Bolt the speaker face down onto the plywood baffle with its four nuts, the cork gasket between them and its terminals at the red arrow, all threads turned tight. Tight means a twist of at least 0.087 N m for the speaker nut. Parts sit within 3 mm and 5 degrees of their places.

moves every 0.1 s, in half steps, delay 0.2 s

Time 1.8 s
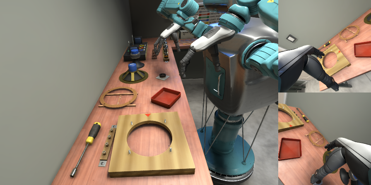C532 R533562448500600500400500491096t515488623i521606624m504606625e542518522 L546553362500600500600500510096t515512623i521394624m504394625e604539309

hold
B501504500
B503515500
B505529500
B508541501
B510550501
B511556501
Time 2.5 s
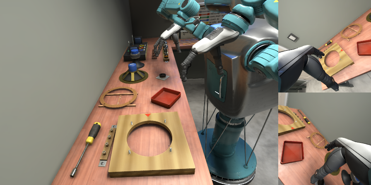C532 R533562440500600500400500490096t515488623i521606624m504606625e541518516 L545553354500600500600500510096t515512623i521394624m504394625e603539303

B511558501
B511555501
B510549500
B508539500
B505527500
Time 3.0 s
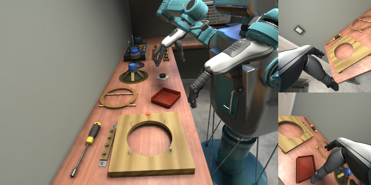C532 R530562408500600500400500490096t515488623i521606624m504606625e538518485 L542554322500600500600500510096t515512623i521394624m504394625e601539272

B502512500
hold
hold
hold
hold
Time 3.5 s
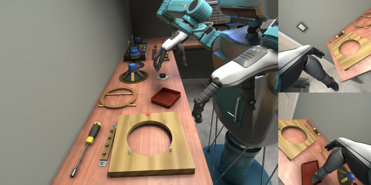C532 R529562399500600500400500490096t515488623i521606624m504606625e537517472 L541553313500600500600500510096t515512623i521394624m504394625e600539259

hold
hold
R488508507500502500500t500504501i500497501m500496500
R475518514t500509501i500491501m500491500
R456530525500504500500t500510501i500489501m500488500
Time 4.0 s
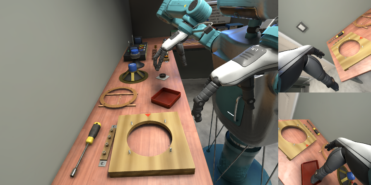C532 R529563399500600500400500490096t515488623i521606624m504606625e537518473 L541553313500600500600500510096t515512623i521394624m504394625e600539260

R440540533500506500500t500513500i500488500m500488500
R429548539500508500500t500512500i500489500m500488500
R425552542500510500500t500512500i500489500m500488500
R423552542500510502500t500513500i500489500m500488500
R423552542500510502500t500512500i500489500m500488500e501538536
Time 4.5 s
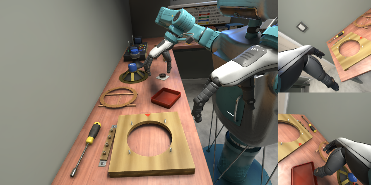C532 R514572407501600500400501495067t515506624i521588626m504588625e535526480 L541553313500600500600500510096t515512623i521394624m504394625e600539260

R423552544500510500500t500510500i500488500m500488500
R425552544500508500500t500509500i500489500m500490500
R427556542500508502500t500504500i500494500m500495500
R433562537500508502500t500503500i500497500m500497500
R448568528500506502500t500499500i500498500m500499500
